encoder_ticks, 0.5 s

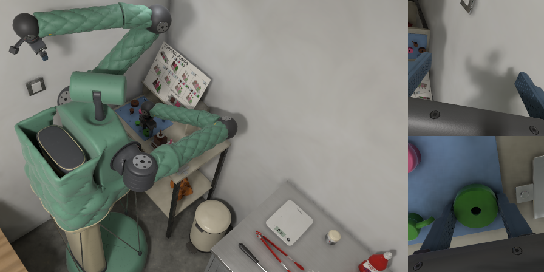R joints 82 4 -112 111 -106 72 -69, 477 205 22, 0 0 -100, 0 -100 0, 54. L joints 134 -14 9 137 -149 -96 -158, 8 365 748, 23 51 -83, -12 86 50, 110. Torso joints 752. Base. Camera -418 -879 1713, 52 38 -76, 72 -68 15
2986,2096,774,3314,839,2872,1265,54,3569,1891,2153,3601,358,956,249,110,752,0,0,2048

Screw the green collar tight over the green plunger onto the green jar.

3019,2103,806,3342,878,2896,1270,46,3570,1891,2153,3601,357,957,249,110,753,0,0,2048
